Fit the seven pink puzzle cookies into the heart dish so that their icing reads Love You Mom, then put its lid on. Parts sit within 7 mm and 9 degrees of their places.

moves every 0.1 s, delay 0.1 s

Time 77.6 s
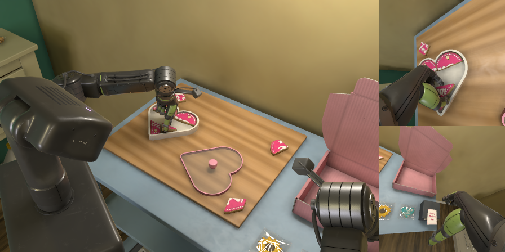C541 R573651345501600501588499547096t515488623i521606624m504606625r487607622l472604602e534637266 L480714497481594472482468407018t515477624i515433626m507456565r490458557l478459552e407664484

L499497497t500504500i500496500
L498497495t500507500i500491499m500500502r500500502l500500502
L498498493t500504500m500501505r500500503l501502503
L498499492t501500500i500496500m499500506r500501503l501502503
L498499493t500498500m499500506l500501502
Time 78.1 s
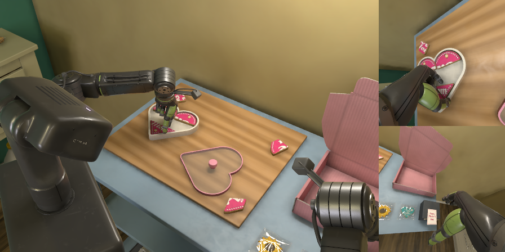C541 R573651345501600501588499547096t515488623i521606624m504606625r487607622l472604602e534637266 L479714495481594472482468407028t515483624i515424625m507457568r490458560l478460554e406663483

Li500501500r500500502l500500502
Lr500500502l500500502
Lm500500502r500500502
Lr500500502l500500502
L500498499t500506500i500494500r500500502
L499494499t500518500i500482500r500500502l501500502
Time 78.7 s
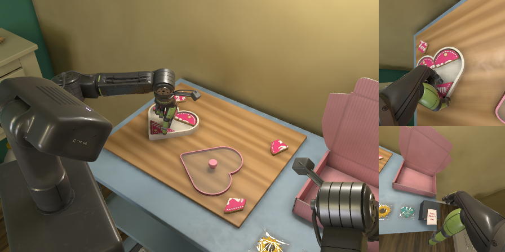C541 R573651345501600501588499547096t515488623i521606624m504606625r487607622l472604602e534637266 L479714494481594472482468407026t515481624i515425625m506457574r490459563l478460557e406663483

L501489499t500524500i500477500
L509487497501502500500r500501501
L520487494502506499500r500501501
L534488491503510498500i500498500
L546489488504512497500
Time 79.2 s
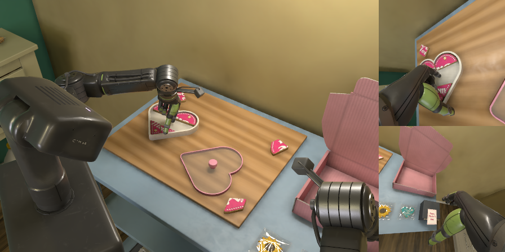C541 R573651345501600501588499547096t515488623i521606624m504606625r487607622l472604602e534637266 L483709493480595474478470407062t515506624i515401625m506456574r490460565l479461559e410664484

L553492486505514496500
L557495486505516495500
L557498485504516495500
L558499485504516494500e541501490
L558500485504516493500
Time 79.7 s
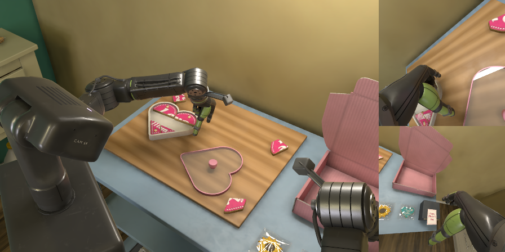C541 R573651345500600501588499547096t515488623i521606624m504606625r487607622l472604602e534637266 L513706486482597487451479415063t515506624i515400626m506456574r490460566l479461559e434668481

L558500486504516493500
L558500486503517494500
L557500487503517493500
L557503487502516492500
L556506487502515493500
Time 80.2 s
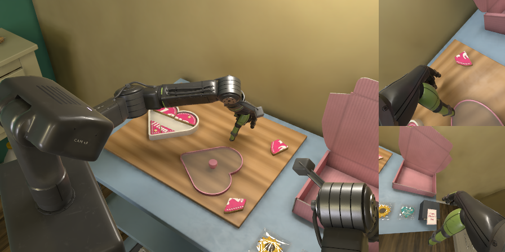C541 R573651344500600501588499547096t515488623i521606624m504606625r487607622l472604602e534637266 L546706479490599498425491434063t515506624i515400626m506456574r490460566l479461559e456668473

L549509489502514494500
L539511491501511494500
L525510495500507495500
L513507498500504497500
L504504500
